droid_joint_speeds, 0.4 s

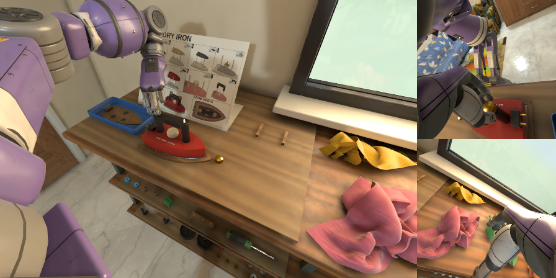R joints 99 60 -45 135 63 -99 61, 462 -202 218, 0 0 -100, 100 0 0, 96, tips 15 -12 123, 21 106 124, 4 106 125, -13 107 122. L joints 138 67 -113 58 124 -114 -140, 426 480 148, 1 -1 -100, 69 72 0, 20, tips 15 -28 125, 24 -63 125, 6 -62 125, -10 -42 56. Torso joints 333. Base. Head 41 43. Camera 175 54 459, 55 48 -68, 65 -76 0

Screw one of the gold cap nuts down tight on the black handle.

[0.00, 0.00, 0.00, 0.00, 0.00, 0.00, 0.00, 0.00, 0.000, 0.000, 0.000, 0.000, 0.000, 0.000, 0.000, 0.000, 0.000, 0.000, 0.000, 0.000, 0.00, 0.00, 0.00, 0.00, 0.00, 0.00, 0.00, 0.72, 0.002, 0.014, 0.000, 0.000, -0.012, 0.000, 0.000, -0.013, 0.000, 0.000, -0.001, 0.004, 0.000, 0.000, 0.000, 0.000, 0.00, 0.00]
